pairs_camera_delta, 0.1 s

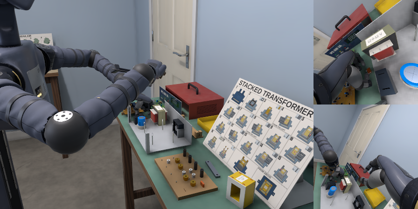R -22 -92 1066, 4 45 89, 27 -86 43, 7, tips 15 31 124, 16 62 125, 6 44 75, -9 40 66, -21 39 60. L -56 59 1392, 1 93 36, -87 19 -46, 16, tips 17 -25 106, 17 -67 107, 6 -44 74, -10 -40 66, -22 -39 60. Base. Camera 1397, -2 -93 -37

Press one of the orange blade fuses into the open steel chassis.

R: position x=+0 y=+0 z=+0 grip=+1 thumb thumb_x=+0 thumb_y=+0 thumb_z=+0 index index_x=+0 index_y=+1 index_z=+0 middle middle_x=-1 middle_y=-1 middle_z=+0 ring ring_x=+0 ring_y=+0 ring_z=+0 little little_x=-1 little_y=+0 little_z=-1 | L: grip=+1 thumb thumb_x=+1 thumb_y=+0 thumb_z=+0 index index_x=+0 index_y=-2 index_z=+0 middle middle_x=+0 middle_y=+0 middle_z=+0 ring ring_x=+0 ring_y=+0 ring_z=-1 little little_x=+1 little_y=+1 little_z=-1 | base forward=+0 left=+0 turn_left=+0.0
